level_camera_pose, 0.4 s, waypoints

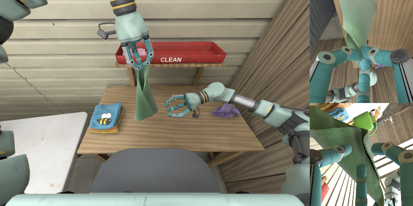R 71 404 317, -93 31 -19, -15 -80 -58, 36, tips 0 -26 146, 22 13 147, -22 13 147. L -47 190 346, 17 98 -1, -41 8 91, 0, tips 0 8 142, 3 -6 141, -8 2 141. Base. Head 0 48. Camera 640, 0 75 67, 100 0 0
R518601329407531481485420442036t500500500i500500500m500500500 L488547337517598499459508591000t500500500i500500500m500500500 B500500500 E500500

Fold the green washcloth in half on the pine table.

R513598329409532475484414451036 L488547337518598499459508591028t500477484i474519473m530510475
